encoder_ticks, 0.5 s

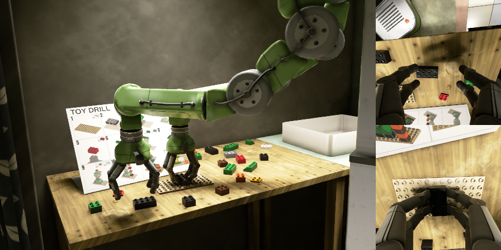R joints -34 9 36 36 150 97 -55, 470 65 25, 1 0 -100, -51 -86 -1, 25, tips 18 -20 145, 18 21 146, -18 22 145, -18 -19 145. L joints 19 -24 58 58 152 106 6, 448 299 69, 11 -7 -99, 52 85 0, 80, tips 18 48 147, 18 -47 146, -18 -47 146, -18 48 146. Torso joints 830. Base. Camera -233 901 427, 61 -77 -20, -79 -62 -4
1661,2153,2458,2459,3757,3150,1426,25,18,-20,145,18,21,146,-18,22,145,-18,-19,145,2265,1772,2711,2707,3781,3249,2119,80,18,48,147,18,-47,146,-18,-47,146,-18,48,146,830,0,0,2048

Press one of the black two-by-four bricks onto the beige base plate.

1660,2143,2467,2463,3752,3161,1421,10,18,2,136,18,-12,129,-18,-11,130,-18,13,130,2265,1769,2714,2709,3780,3252,2118,80,18,48,147,18,-48,146,-18,-48,146,-18,48,146,829,0,0,2048
